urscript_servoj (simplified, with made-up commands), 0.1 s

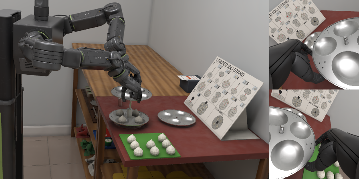R joints 119 69 -125 125 64 -51 69, 489 -238 146, 0 17 -98, 100 0 0, 32, tips 9 9 104, 11 71 105, 5 37 61, -8 34 54, -18 33 49. L joints 111 12 -112 109 63 -65 112, 487 -64 146, 0 -17 -99, -100 -2 0, 36, tips 10 -5 104, 11 -72 105, 6 -36 61, -8 -34 54, -18 -33 49. Torso joints 717. Base. Camera 463 -1672 703, 2 94 -33, 100 1 9
right: servoj([2.0789, 1.2081, -2.1778, 2.1858, 1.1133, -0.8943, 1.2058])
right: rq_move(153)
right: set_thumb([0.009, 0.009, 0.104])
right: set_index([0.011, 0.071, 0.105])
right: set_middle([0.005, 0.037, 0.061])
right: set_ring([-0.008, 0.034, 0.054])
right: set_little([-0.018, 0.033, 0.049])
left: servoj([1.9321, 0.2153, -1.9607, 1.9111, 1.0937, -1.1409, 1.9551])
left: rq_move(141)
left: set_thumb([0.010, -0.005, 0.104])
left: set_index([0.011, -0.072, 0.105])
left: set_middle([0.006, -0.036, 0.061])
left: set_ring([-0.008, -0.034, 0.054])
left: set_little([-0.018, -0.033, 0.049])
set_torso([0.717])
set_base([0.000, 0.000, 0.0000])

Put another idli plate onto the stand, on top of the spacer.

right: servoj([1.9142, 1.1960, -2.1646, 2.1691, 0.9395, -0.8267, 1.2961])
right: rq_move(160)
right: set_thumb([0.012, 0.010, 0.104])
right: set_index([0.013, 0.070, 0.106])
right: set_middle([0.005, 0.037, 0.062])
left: servoj([1.8428, 0.1839, -2.0287, 1.8923, 0.9684, -1.1108, 2.0301])
left: rq_move(149)
left: set_thumb([0.012, -0.007, 0.104])
left: set_index([0.012, -0.070, 0.105])
set_base([0.000, 0.000, -0.0001])
